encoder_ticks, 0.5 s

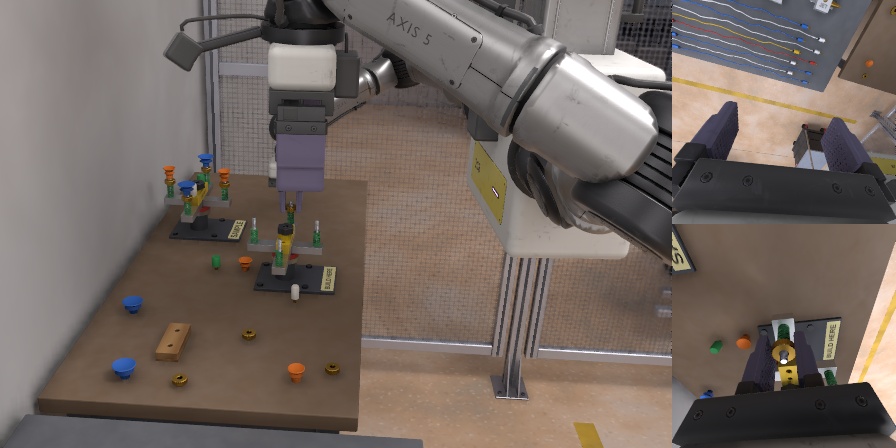R joints 82 78 -105 113 -101 70 129, 402 -435 984, 0 0 -100, -100 2 0, 24. L joints 153 71 -122 106 116 -113 34, 380 440 1386, 0 0 -100, 0 -100 0, 94. Torso joints 442. Base. Camera 379 1058 1592, -5 -92 -40, -100 4 4
2977,2937,853,3338,896,2840,3514,24,3791,2861,662,3250,3366,765,2435,94,442,0,0,2048

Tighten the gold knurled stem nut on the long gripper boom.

2973,2937,855,3337,895,2838,3936,40,3790,2862,662,3251,3365,766,2435,94,443,0,0,2048
